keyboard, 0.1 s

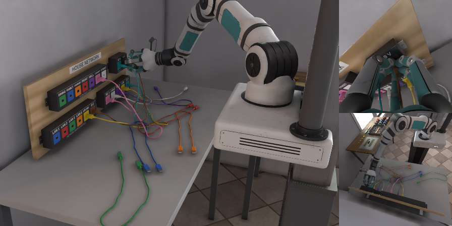R -177 525 1697, -92 24 32, 23 97 -8, 7, tips 0 -12 143, 10 -3 142, 7 9 142, -7 8 142, -11 -4 143. Base. Camera 707, 1 41 91, 100 -3 0

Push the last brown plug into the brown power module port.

> a1 z19 thumb 0 2 -4 index -2 1 -5 middle -1 -2 -5 ring 1 -2 -5 little 2 1 -5
